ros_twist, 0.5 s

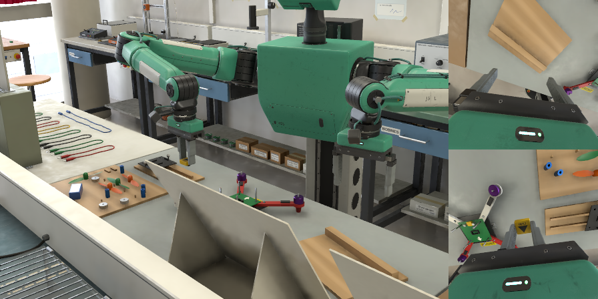R 525 -162 121, 0 0 -100, -24 -97 0, 31. L 564 383 171, 0 0 -100, -3 -100 0, 110. Base. Camera 1688 825 680, -76 -56 -33, -58 81 -4

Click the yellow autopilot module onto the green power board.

right_twist: {linear: {x: 0.010, y: 0.251, z: -0.009}, angular: {x: 0.00, y: 0.00, z: 0.00}}
right_gripper: {position: 0.021}
left_twist: {linear: {x: 0.000, y: 0.002, z: -0.001}, angular: {x: 0.00, y: 0.00, z: 0.00}}
left_gripper: {position: 0.110}
cmd_vel: {linear: {x: 0.000, y: 0.000}, angular: {z: 0.000}}
